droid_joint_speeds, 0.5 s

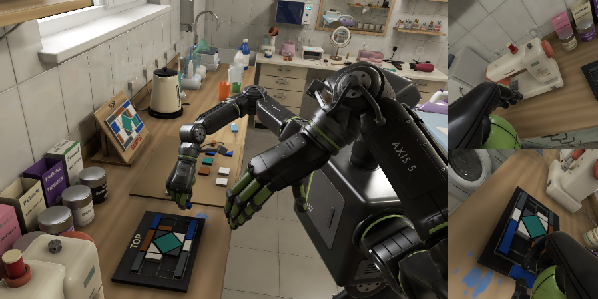R joints 112 77 -119 117 112 -49 -35, 395 -258 49, -1 0 -100, 43 91 -1, 6, tips 18 32 107, 18 60 108, 6 45 63, -10 42 56, -22 42 51. L joints 144 51 -80 116 110 -105 69, 315 184 384, 0 0 -100, -100 0 0, 96, tips 15 12 123, 21 -106 124, 4 -106 125, -13 -107 122, -28 -104 102. Torso joints 389. Base. Camera 490 589 725, -21 -85 -48, -98 19 7

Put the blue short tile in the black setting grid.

[-0.06, -0.31, -0.07, -0.09, 0.12, 0.16, -0.14, 1.00, 0.000, 0.000, 0.000, 0.000, 0.000, 0.000, 0.000, 0.000, 0.000, 0.000, 0.000, 0.000, 0.000, 0.000, 0.000, 0.00, 0.00, 0.00, 0.00, 0.00, 0.00, 0.00, 0.00, 0.000, 0.000, 0.000, 0.000, 0.000, 0.000, 0.000, 0.000, 0.000, 0.000, 0.000, 0.000, 0.000, 0.000, 0.000, -0.001, 0.000, 0.000, 0.000]
